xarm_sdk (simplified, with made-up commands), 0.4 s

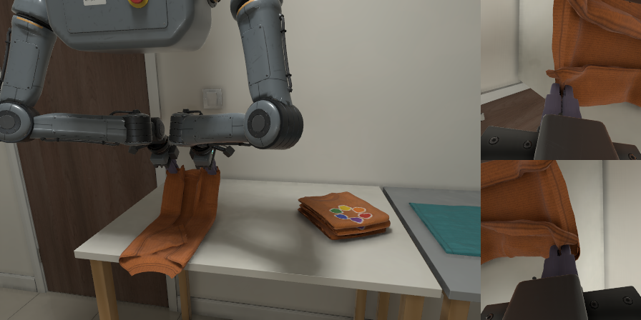R 273 -72 155, 64 1 -77, 77 0 64, 4. L 272 68 155, 64 -1 -77, -77 0 -64, 6. Base. Camera -704 -383 467, 94 20 -26, 21 -98 -2
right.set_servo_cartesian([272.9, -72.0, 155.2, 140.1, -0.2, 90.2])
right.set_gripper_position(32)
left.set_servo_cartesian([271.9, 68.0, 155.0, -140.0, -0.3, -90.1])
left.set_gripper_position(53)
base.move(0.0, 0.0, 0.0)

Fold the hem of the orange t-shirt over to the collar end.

right.set_servo_cartesian([234.4, -71.4, 174.5, 137.4, 0.0, 90.3])
right.set_gripper_position(0)
left.set_servo_cartesian([233.4, 68.8, 174.5, -137.3, -0.2, -89.8])
left.set_gripper_position(40)
